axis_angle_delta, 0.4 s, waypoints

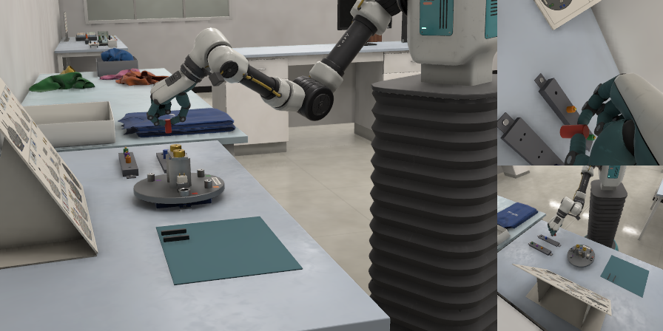R 543 -446 116, -16 -36 -92, 91 -40 0, 3, tips 18 34 106, 19 59 108, 6 45 65, -10 42 58, -21 41 52. Base. Camera 1465 806 407, -67 -70 -25, -72 69 -2

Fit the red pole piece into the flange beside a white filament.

position: 8.1 13.0 2.6; rotation: 0.01 -0.01 1.00 12.3; gripper: 0.0; thumb: 0.0 0.3 -0.1; index: 0.1 -0.4 -0.2; middle: 0.0 -0.1 0.0; ring: 0.0 0.0 0.0; little: 0.1 0.0 0.0
base: 0.0 0.0 0.0
